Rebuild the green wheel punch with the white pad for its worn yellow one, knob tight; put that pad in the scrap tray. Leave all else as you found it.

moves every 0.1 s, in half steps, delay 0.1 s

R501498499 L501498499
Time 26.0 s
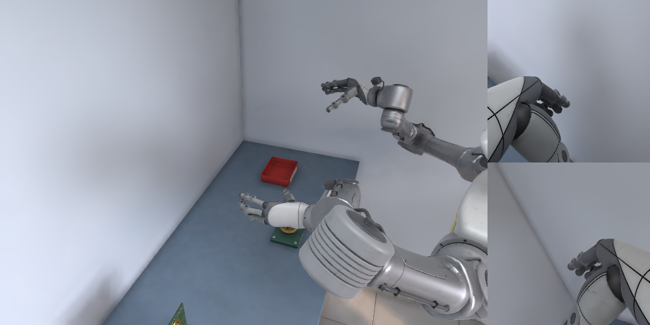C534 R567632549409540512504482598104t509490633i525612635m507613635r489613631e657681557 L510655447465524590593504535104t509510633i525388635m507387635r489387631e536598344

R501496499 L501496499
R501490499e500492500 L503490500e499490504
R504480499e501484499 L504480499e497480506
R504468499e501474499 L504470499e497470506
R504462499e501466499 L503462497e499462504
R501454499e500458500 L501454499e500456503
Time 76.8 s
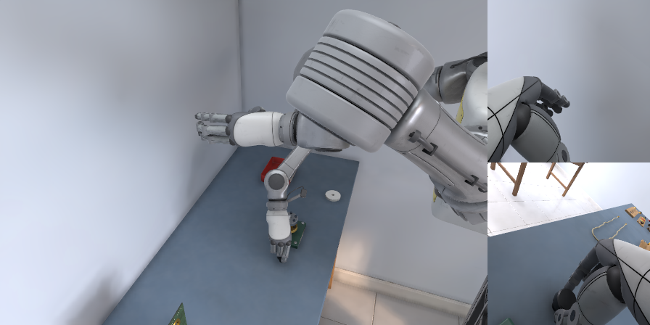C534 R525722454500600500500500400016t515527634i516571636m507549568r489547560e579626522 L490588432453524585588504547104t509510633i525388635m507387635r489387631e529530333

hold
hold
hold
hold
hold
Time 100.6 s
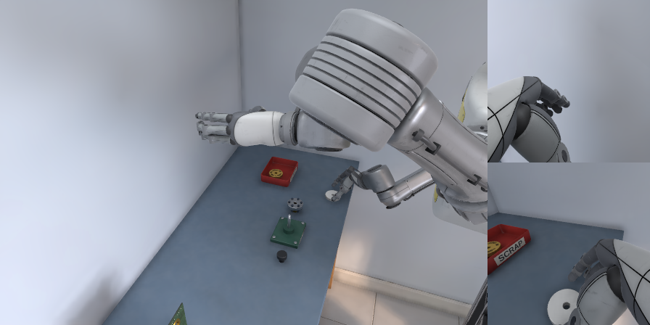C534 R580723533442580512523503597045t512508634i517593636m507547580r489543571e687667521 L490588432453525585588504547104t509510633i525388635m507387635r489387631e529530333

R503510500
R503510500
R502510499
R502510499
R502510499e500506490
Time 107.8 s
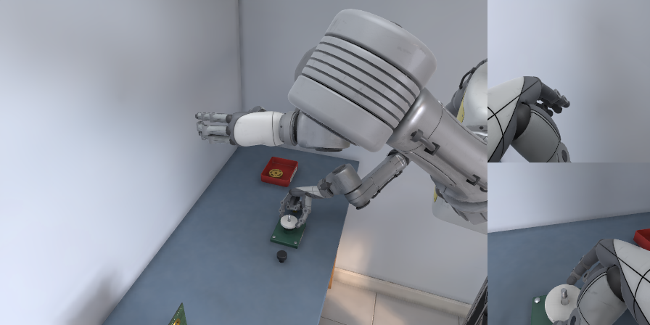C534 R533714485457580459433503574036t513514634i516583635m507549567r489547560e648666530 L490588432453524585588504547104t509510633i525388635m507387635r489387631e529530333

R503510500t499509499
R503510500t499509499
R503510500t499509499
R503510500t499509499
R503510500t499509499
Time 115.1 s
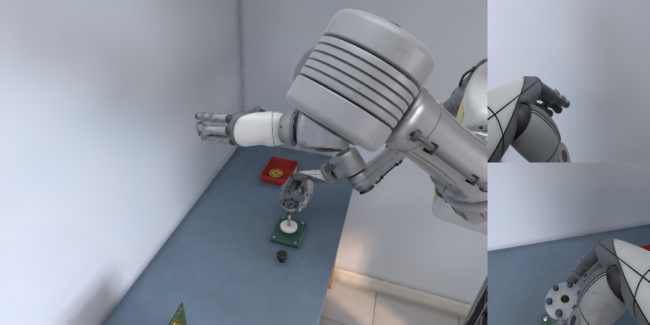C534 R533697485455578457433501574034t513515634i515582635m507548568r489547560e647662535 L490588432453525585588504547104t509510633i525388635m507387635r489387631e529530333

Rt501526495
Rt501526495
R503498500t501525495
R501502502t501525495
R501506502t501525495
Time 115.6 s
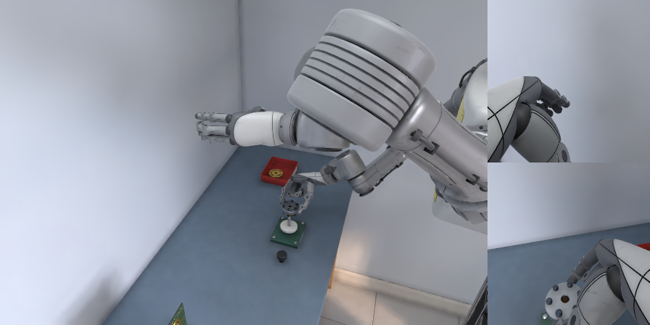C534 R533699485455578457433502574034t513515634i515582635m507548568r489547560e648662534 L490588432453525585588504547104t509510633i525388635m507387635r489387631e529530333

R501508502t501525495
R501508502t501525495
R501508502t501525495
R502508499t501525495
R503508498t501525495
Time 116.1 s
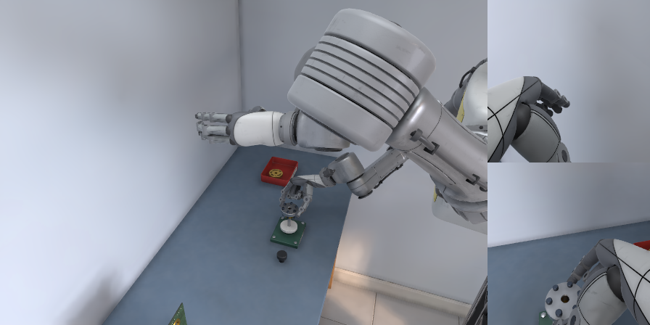C534 R532702485455578457433502574034t513515634i515582635m507548568r489547560e648663533 L490588432453525585588504547104t509510633i525388635m507387635r489387631e529530333

R504508499t501525495
R503508500t501525495
R503508500t500525495
R503510500t500525495e496500501
R503510500t500525495
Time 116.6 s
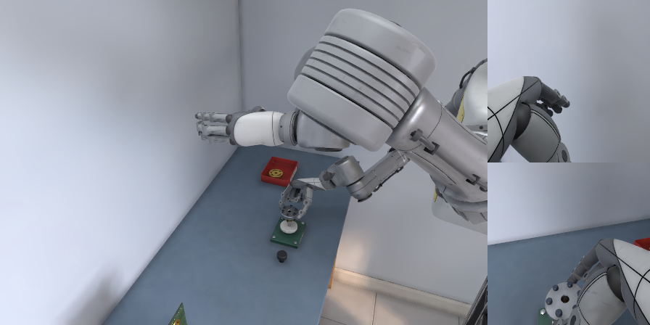C534 R532705485455578457433502574034t513515634i515582635m507548568r489547560e649664532 L490588432453525585588504547104t509510633i525388635m507387635r489387631e529530333

R503508500t500525495
R503508500t500525495
R503508500t500525495
R503508500t500525495
R503508500t500525495
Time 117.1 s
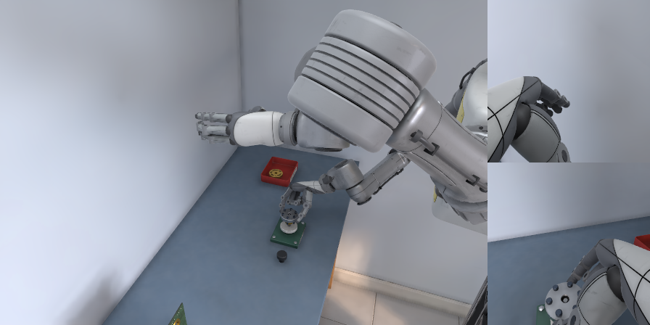C534 R532708485455578457433502574034t513515634i515582635m507548568r489547560e649665531 L490588432453524585588504547104t509510633i525388635m507387635r489387631e529530333

R503508500t500525495
R503508500t500525495
R503508500t499525495
R503508500t499525495
R503508500t499525495
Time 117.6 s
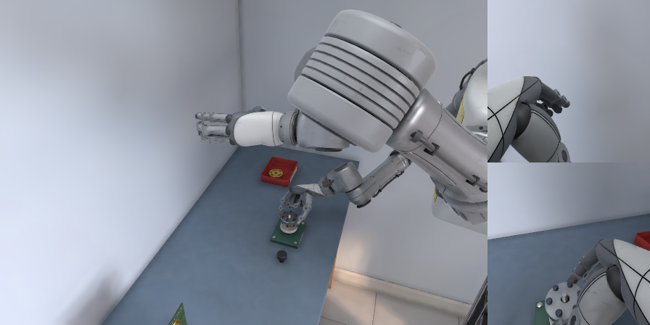C534 R532711485455578457433502574034t513515634i515582635m507548568r489547560e650666530 L490588432453525585588504547104t509510633i525388635m507387635r489387631e529530333

R503508500t499525495
R503506500t499525495
Rt499525495
Rt499525495
Rt499525496i504476495
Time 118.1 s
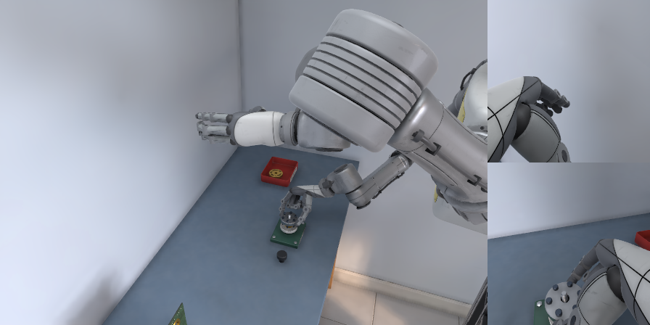C534 R532712485454578457433501574034t513515634i516582635m507548568r489547560e650667529 L490588432453524585588504547104t509510633i525388635m507387635r489387631e529530333

R502506499t499518497i503483497
Rt499505500i500495500
R502508499t500499500i498500500
Ri499501500
hold
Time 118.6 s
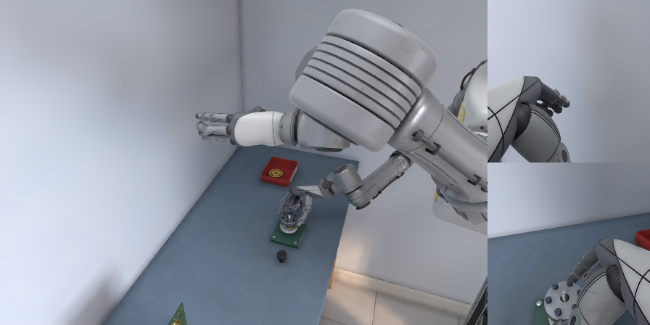C534 R532713485454578457433502574036t512513634i516583635m507548568r489547560e650667529 L490588432453525585588504547104t509510633i525388635m507387635r489387631e529530333

Rt500499500i500501500
R503496500t500497500i500503500
R503492500t499494500i500509500m500499504r500498503
R503482500t499496500i500508500m500499506r500497507e494490512
R503462500500498500500t500499500i500505500m500500506r500497507e492482522
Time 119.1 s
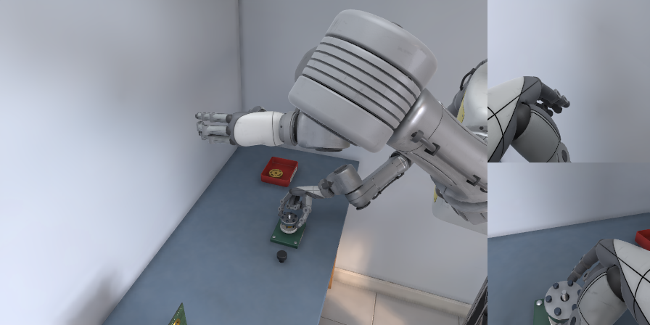C534 R532712485455578457433502574043t512509634i516590636m507548570r489545562e650667529 L490588432453524585588504547104t509510633i525388635m507387635r489387631e529530333

R502446499503490500500m500500507r500499506e486472534
R498442494511466507500m500500506r500500504e480448559
R496450488519442511500t500501500r500500503
R492466483523428513500
R491480479524424511500m500500501
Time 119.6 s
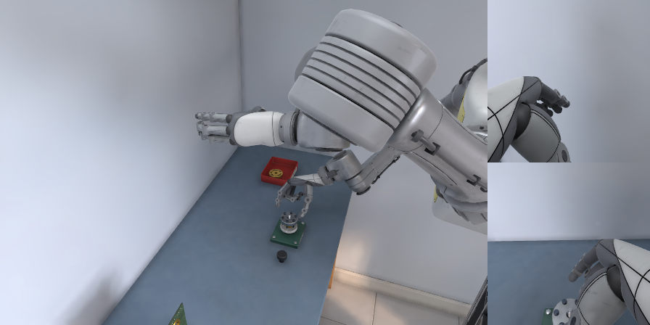C534 R532700483463580453415492552044t512509634i516592635m507547579r489543571e646657540 L490588432453524585588504547104t509510633i525388635m507387635r489387631e529530333

R492490476524424511500
R493494475523424513500e421406549
R492498471523424513500
R490500465523424513500
R489502463524424511500
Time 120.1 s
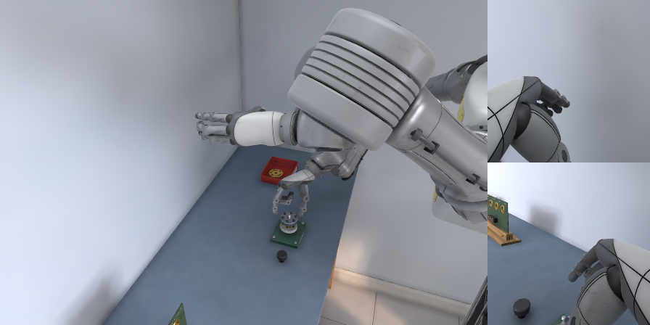C534 R530699476485588454404477486044t512509634i516592635m507547580r489543571e630636553 L490588432453525585588504547104t509510633i525388635m507387635r489387631e529530333

R489502460524424511500
R489502460524424511500
R491504459524424511500
R491504459524424511500
R491504459524424511500
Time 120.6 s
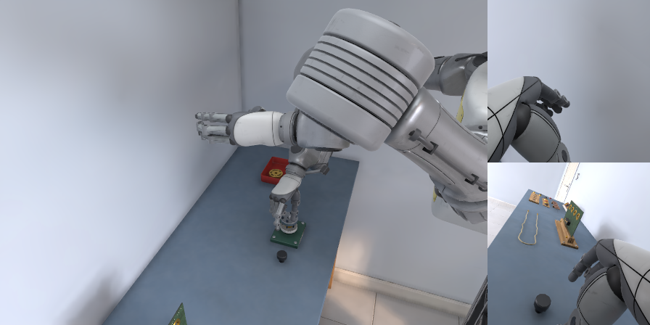C534 R528701467501595470436477426044t512509634i516592635m507547580r489543571e601614549 L490588432453525585588504548104t509510633i525388635m507387635r489387631e529530333

R493504462526426510500
R495504468527424512500e409456416
R497504474525424513500e421466415
R499512476523430510500
R498534468518448506500
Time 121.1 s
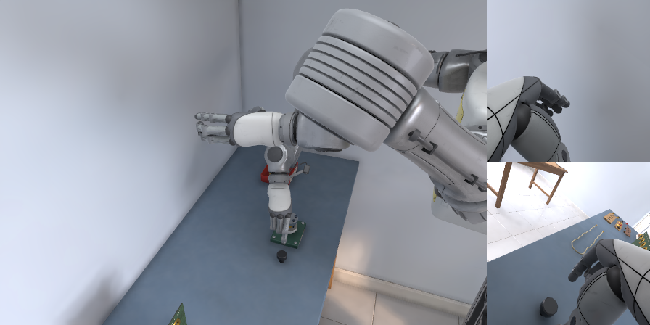C534 R526703459502600493498493400044t512509634i516592635m507547580r489543571e577601531 L490588431453524585588504547104t509510633i525388635m507387635r489387631e529530333

R496554465511470504500
R499558476505486503500
R501548492
R503528500
hold
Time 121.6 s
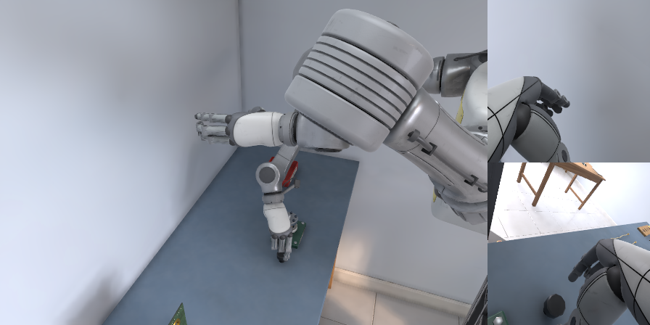C534 R524715454500600500518500402044t512509634i516592635m507547580r489543571e569608516 L490588431453525585588504547104t509510633i525388635m507387635r489387631e529530333

hold
hold
hold
R503498500
hold
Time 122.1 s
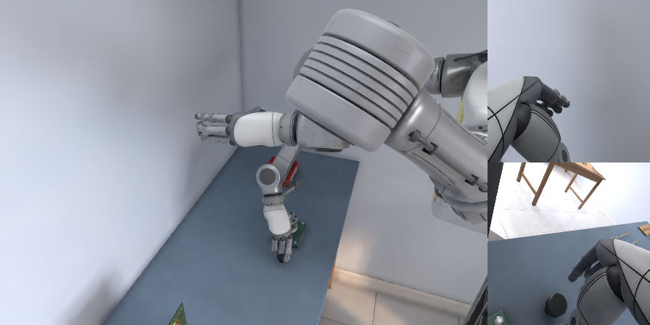C534 R524716454500600500518500402044t512509634i516592635m507547580r489543571e569609516 L490588431453524585588504547104t509510633i525388635m507387635r489387631e529530333

hold
R502510503t500501500i500498500
R502524503t501504500i501495500
R503530500t501508500i500492500
R504526499t501510500i500495500
R504514499t501503500i500495500
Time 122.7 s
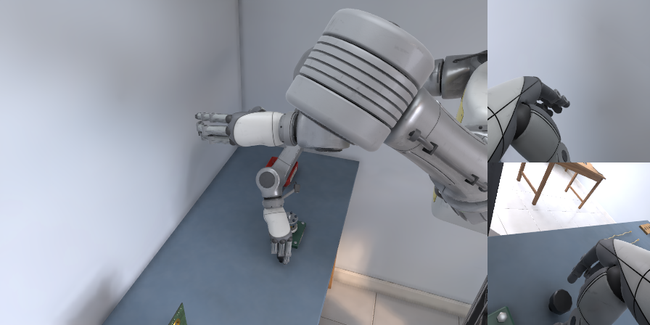C534 R524720454500600500518500402038t512513634i516587635m507547580r489543571e570613515 L490588431453525585588504547104t509510633i525388635m507387635r489387631e529530333

Rt500501500i500496500
Rt500500501
Rt500502500
Rt500503500i500499500
Rt501504500i500496500
Rt501504500i500495500
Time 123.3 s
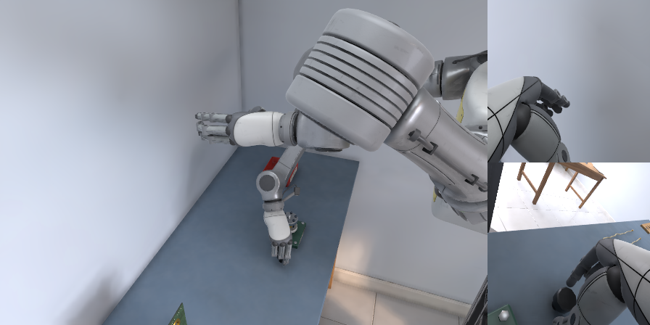C534 R525722454500600500518500402029t513519634i516582636m507547580r489543571e570615514 L490588431453524585588504547104t509510633i525388635m507387635r489387631e529530333

Rt501504500i500495500
Rt501504500i500494500
Rt501504500i500494500
Rt501504500i500494500
Rt501504500i500494500
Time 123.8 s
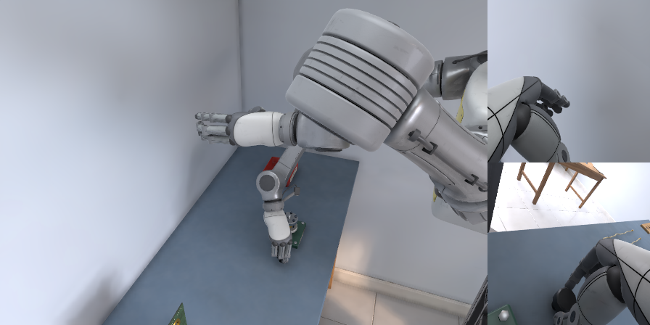C534 R525722454500600500518500402020t514525634i516574636m507547580r489543571e570615514 L490588431453524585588504547104t509510633i525388635m507387635r489387631e529530333

Rt500505499i500494498
Rt501512497i502488496m500500497r500500498
Rt501520495i503481494r500500497
R503486500500492500500t501521494i503481494m500500496r500500497
R504466502500478500500t502521494i503481494m500500497r500500497
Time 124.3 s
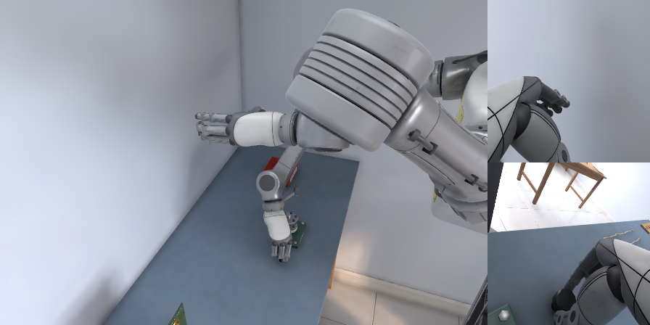C534 R525722454500600500518500402017t515526634i516571635m507547578r489543569e570615514 L490588431453524585588504547104t509510633i525388635m507387635r489387631e529530333

R505446509500456500500t502521495m500500497r500500497e483476485
R506432518500434500500t501520495m500500497r500500497e480470478
R507438525500422500500t502520495m500500497r500500497e480482468
R507454525502418499500t502520495m500500497r500501497e476494450
R510470525500416497500t502520495m500500497r500501497
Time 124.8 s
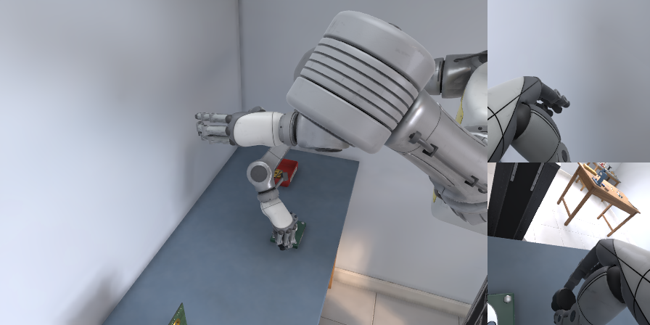C534 R525710457499600500557500418016t515527634i517571635m507547573r489544565e566608511 L490588431453524585588504547104t509510633i525388635m507387635r489387631e529530333

R509472528502414499500t502520495m500500497e481502446
R512472534502416499500t502520495m500500497r500501498
R514472540502416499500t502520495m500501498
R515472545502416499500t502520495r499502499e483476472
R516470543502416499500t502520495e488470484
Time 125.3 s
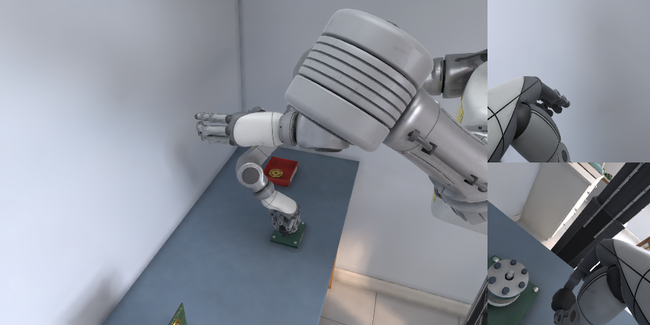C534 R527703465500600499597500477016t515527634i517571635m507548568r489545561e562604501 L490588431453524585588504547104t509510633i525388635m507387635r489387631e529530333

R515470542503416500500t502520495
R513470543503416500500t502520495
R513472543502414499500t502520495e496454501
R514472540502416499500t502520495e499454508
R512480539502420499500t502520495
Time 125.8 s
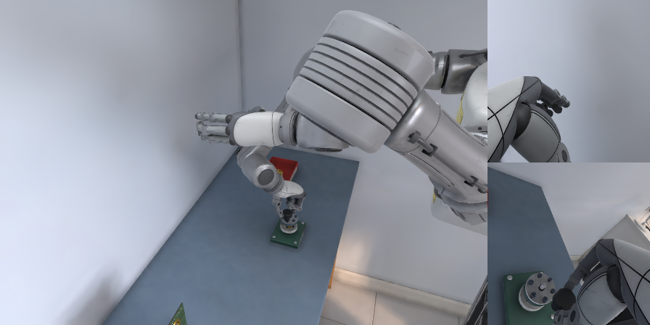C534 R530696476500600499587500549017t515527634i517571635m507548568r488547560e560592500 L490588431453524585588504547104t509510633i525388635m507387635r489387631e529530333

R512490534502424499500t502520495e503466510
R508508527502444499500t502520495e506500518
R508530517t502520495e503526508
R506534511501494502500t502520495e501532502
R504516505t502520495e499514496
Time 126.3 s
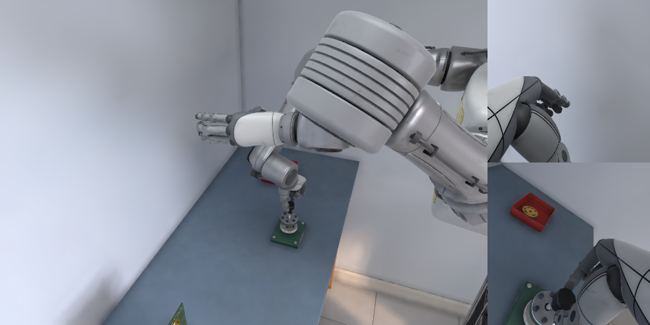C534 R532697483501600500550500587017t515527634i517571635m507548568r488547560e561587504 L490588431453524585588504547104t509510633i525388635m507387635r489387631e529530333

Rt502520495e500510500
Rt502520495
Rt502520495
Rt502520495
R502500503t502520495
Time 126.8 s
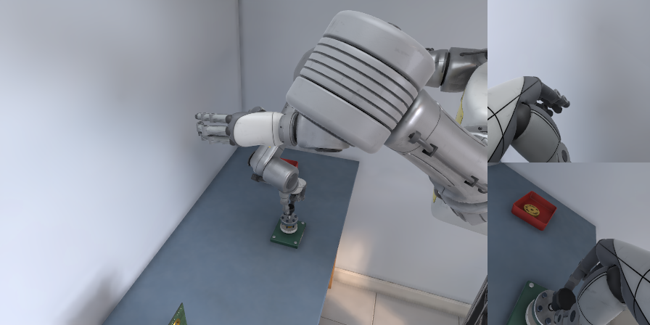C534 R532699484500600500550500587017t515527634i517571635m507548568r488547560e561589504 L490588431453524585588504547104t509510633i525388635m507387635r489387631e529530333

R504504505t502520495
R504506505t502520495
R505508503t502520495
R504510502t502520495
R503510500t502520495
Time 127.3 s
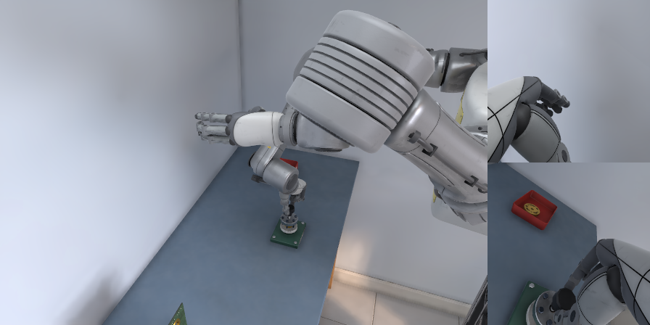C534 R532701485500600500550500587017t515527634i517571635m507548568r488547560e561590504 L490588432453524585588504547104t509510633i525388635m507387635r489387631e529530333

R503510500t502520494
R503510500t502520494
R503506500t502520495
R503498500t502520495
Rt502520495
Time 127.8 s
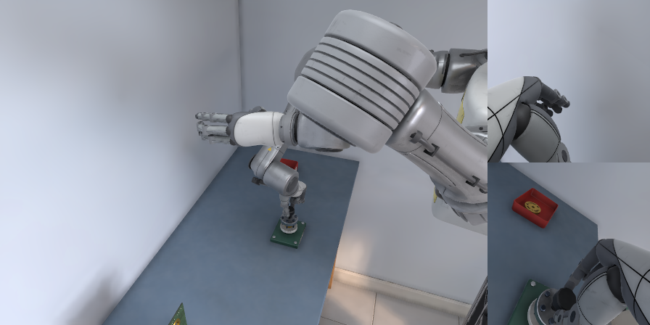C534 R532702484500600500550500587017t515527634i517571635m507548568r488547560e561592504 L490588431453524585588504547104t509510633i525388635m507387635r489387631e529530333

Rt502520495
Rt502520495
Rt502520495
Rt502520495
R503498500500506500500t502520495
R503498500500520500500t502520495
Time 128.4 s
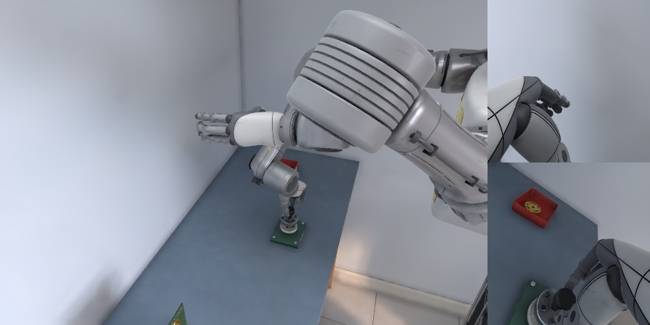C534 R532702485500600500550500587017t515527634i517571635m507548568r488547560e561592504 L490588431453524585588504547104t509510633i525388635m507387635r489387631e529530333

R503500500500544500500t502520495
R503500500498576501500t502520495
R503500500498600501500t502520495
R503500500500610500500t502520495
R504500499500612500500t502519495
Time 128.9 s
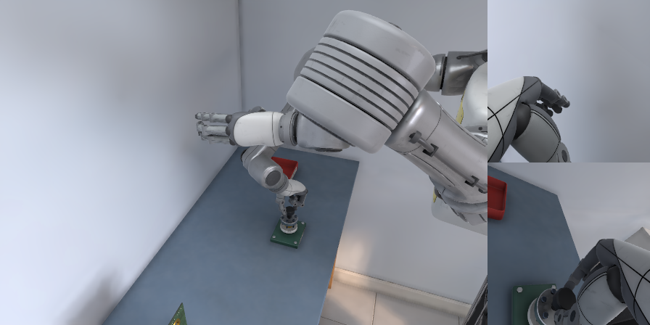C534 R533702484500600500590500545016t515527634i517571635m507548568r488547560e563599508 L490588431453525585588504547104t509510633i525388635m507387635r489387631e529530333

R504500499498612501500t502519495
R504500499498612501500t502519495
R504500499498612501500t502519495
R504500499498610501500t502520495
R504500499498612501500t502520495e560512580
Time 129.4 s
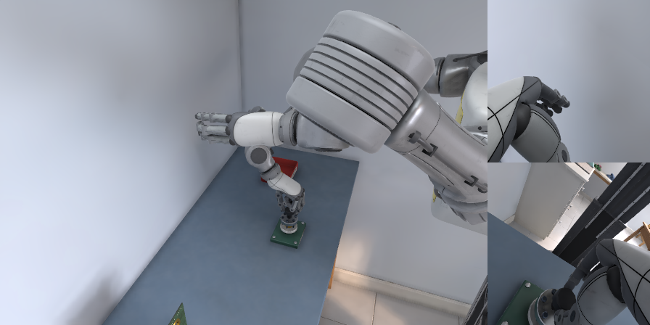C534 R533702484500600501587500450017t515527634i517571635m507548568r488547560e572609522 L490588432453524585588504547104t509510633i525388635m507387635r489387631e529530333

R503500500498612501500t502520495
R503500500498612501500t502520495
R503500500498612501500t502520495
R502500499498612501500t502520495
R502500499500612503500t502520494
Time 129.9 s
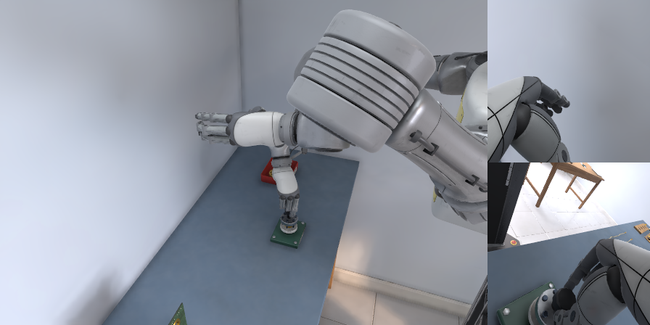C534 R532702484501600501506501400017t515527634i517571635m507548568r488547560e589609542 L490588431453524585588504547104t509510633i525388635m507387635r489387631e529530333

R502500499500612503500t502520494
R502500496500612503500t502520495
R502500493497610502500t502520495
R501498492497610502500t502520495e400376418 Le499500506
R499496496500612503500t502521495i502483495e418424422
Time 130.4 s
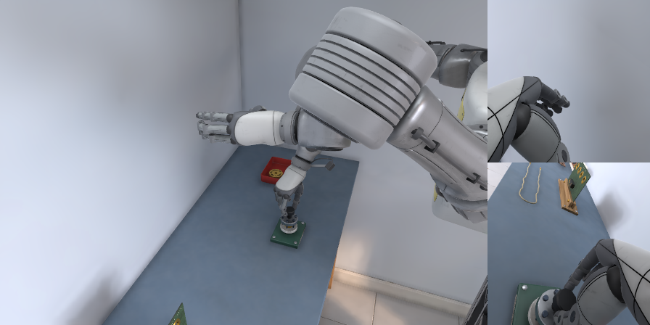C534 R532702483501600499420500440017t514525634i517570635m507548568r488547560e590591546 L490588432453525585588504547104t509510633i525388635m507387635r489387631e529530333

R501498502504612502500t502523494i502483494e457490455
R504500505506612501500t502523494i502484495e495554494
R505500503504612499500t502523494e516600510 Le495500504
R508500504503612500500t502523495i503484495e509606498
R507500502503606500500t502522494i503483494
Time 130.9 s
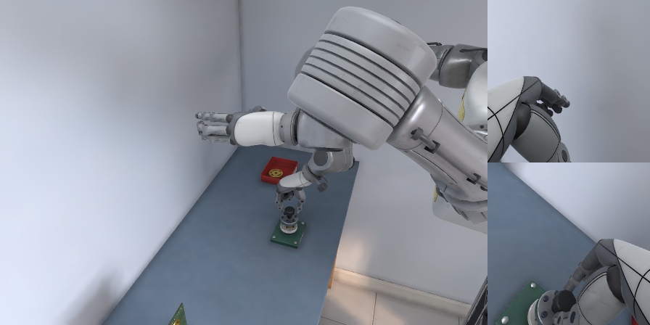C534 R531702484500600499406501534018t514525634i516569635m507548568r488547560e582592538 L490588431453525585588504547104t509510633i525388635m507387635r489387631e529529333

R507500499504594499500t502521495
R506500498504574499500t502521495e478540462
R506500498503540500500t502521495
Rt502520495
Rt502520495
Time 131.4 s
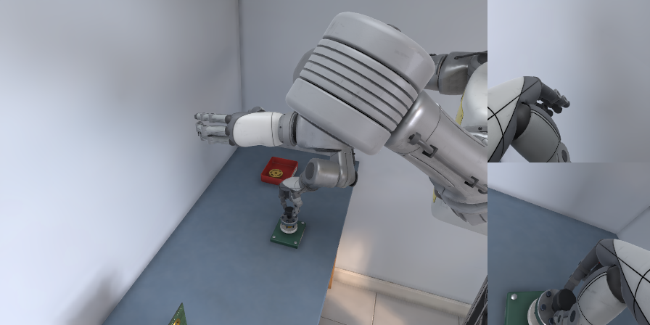C534 R532702485500600500444500583017t514526634i517570635m507548568r488547560e579606532 L490588431453524585588504547104t509510633i525388635m507387635r489387631e529530333

Rt502520495
R504500499502492499500t501512498i502489497
R505498496500478500500t500502500i500498500
R506498495500456500500t500499500i500501500
R505498496500424500500e520460535
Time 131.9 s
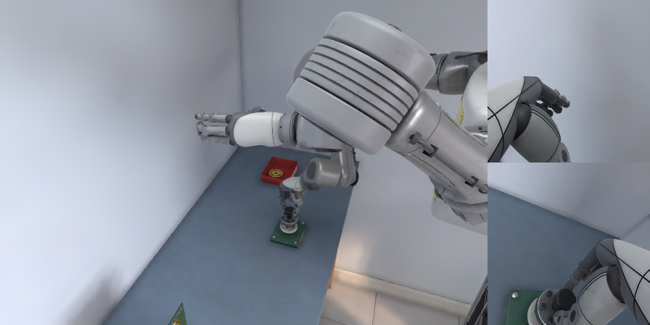C534 R532702484500600500436500577018t514525634i517572636m507548568r488547560e579605532 L490588431453524585588504547104t509510633i525388635m507387635r489387631e529530333

R504500499499400498500t500498500
R504498499499390498500i501499500e537446550
R506498501498388501500t499496500i500502500e539452546
R504496499498388501500i500506500m500499505r500498504
R506496501497388500500t500499500i500506500m500499506r501497507
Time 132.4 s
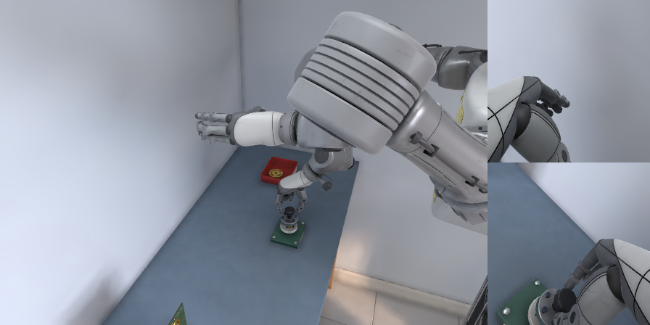C534 R532703484500600501400500501023t514522634i517574636m507548568r488547560e585594542 L490588432453524585588504547104t509510633i525388635m507387635r489387631e529530333

R504496502497388500500i500504500m499500506r501497507
R505498503497388500500m499500506r500499506
R504498505499388498500m500500506r500500504
R502498503499388498500r500500503
R501496502500388500500m500500502
